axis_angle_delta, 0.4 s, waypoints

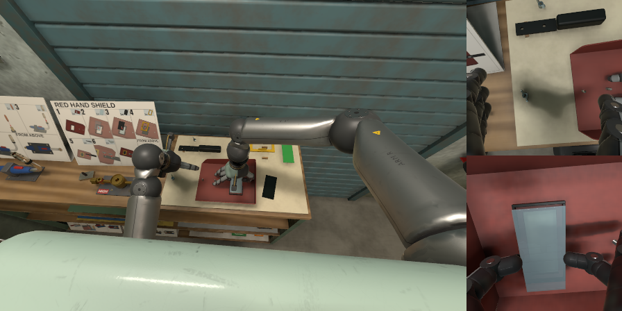R 461 18 39, -1 2 -100, -1 100 2, 44, tips 0 -33 129, 23 92 138, 0 28 131, -23 90 139. L 464 249 153, 45 2 -89, -16 -98 -9, 126, tips 0 76 145, 23 -74 147, 0 -74 147, -23 -74 147. Base. Head 4 57. Camera 124 5 772, 54 4 -84, 8 -100 0

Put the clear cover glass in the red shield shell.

right position: 0.1 -0.1 -1.3; rotation: 0.20 -0.71 0.68 0.1; gripper: 2.9; thumb: 0.0 0.1 0.0; index: 0.0 0.3 -0.3; middle: 0.0 -0.2 -0.1; ring: 0.0 0.0 0.0
left position: 0.0 0.1 0.0
base: 0.0 0.0 0.0
head: -0.1 0.0
